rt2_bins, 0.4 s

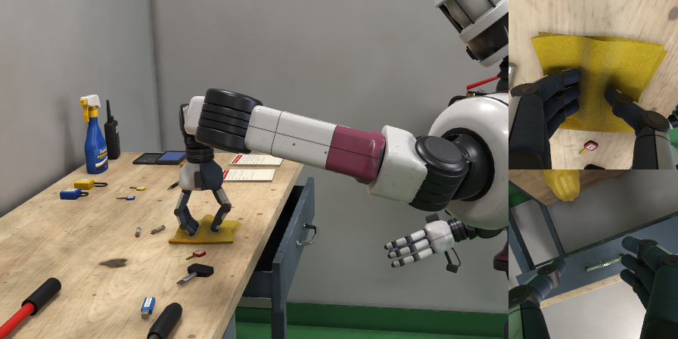R 526 -94 755, 59 72 -37, -66 69 29, 68, tips 0 -44 145, 23 42 147, 0 42 147, -23 42 147. L 613 398 919, 0 0 -100, -61 -79 0, 29, tips 0 23 145, 23 -23 146, 0 -24 146, -23 -24 146. Camera -675 1112 1451, 80 -53 -27, -56 -83 -4

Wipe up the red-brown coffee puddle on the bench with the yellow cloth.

0 128 128 128 128 128 128 116 128 128 128 128 128 128 128 128 128 128 128 128 145 129 128 128 128 128 193 128 128 128 128 128 128 128 128 128 128 128 128
